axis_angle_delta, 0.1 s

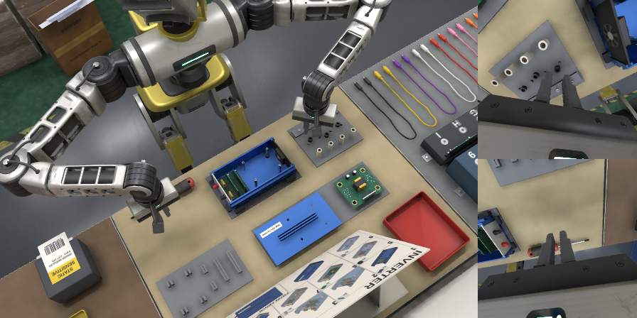R 368 -250 120, 0 0 -100, 5 -100 0, 11. L 329 226 60, 0 -1 -100, -71 -70 0, 19. Base. Camera 835 -209 1155, -43 17 -89, 48 87 -7

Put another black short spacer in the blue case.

right position: 0.0 0.0 0.0
left position: 0.0 0.0 -0.4; rotation: 0.16 -0.49 0.85 0.1
base: 0.0 0.0 0.0
